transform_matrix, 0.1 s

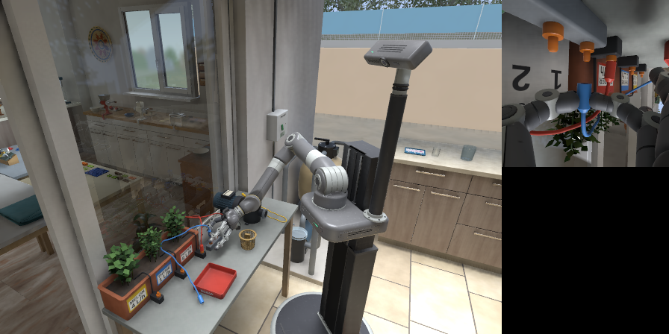R 571 -263 97, 89 16 -43, -17 99 2, 10, tips 0 -19 157, 30 90 178, 0 14 161, -30 90 178. Base. Camera 695 963 1018, -25 -88 -41, -96 28 -1
matrix: -0.427 -0.167 0.889 0.571 -0.058 0.986 0.158 -0.263 -0.902 0.016 -0.431 0.097; gripper: 0.010; thumb: 0.000 -0.019 0.157; index: 0.030 0.090 0.178; middle: 0.000 0.014 0.161; ring: -0.030 0.090 0.178
base: 0.000 0.000 0.000

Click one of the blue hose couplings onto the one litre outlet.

matrix: -0.432 -0.167 0.886 0.570 -0.064 0.986 0.155 -0.262 -0.899 0.011 -0.437 0.082; gripper: 0.000; thumb: 0.000 -0.006 0.150; index: 0.030 0.094 0.176; middle: 0.000 -0.005 0.149; ring: -0.030 0.093 0.177
